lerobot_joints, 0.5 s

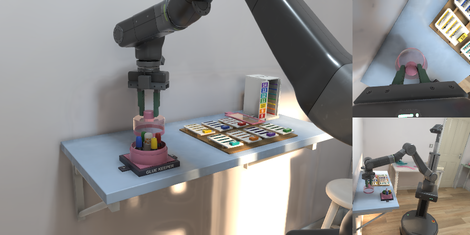R joints 51 55 50 0 75 -124, 423 -557 86, 0 0 -100, -95 30 0, 33. Torso joints 441. Camera 400 375 333, -6 -96 -27, -100 6 1
{"j1.pos": 51.2, "j2.pos": 54.7, "j3.pos": 50.0, "j4.pos": -0.1, "j5.pos": 74.8, "j6.pos": -123.5, "grip.pos": 30, "t1.pos": 441.3}

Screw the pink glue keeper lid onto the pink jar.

{"j1.pos": 46.9, "j2.pos": 44.5, "j3.pos": 61.1, "j4.pos": -0.3, "j5.pos": 74.5, "j6.pos": -138.4, "grip.pos": 1, "t1.pos": 441.3}
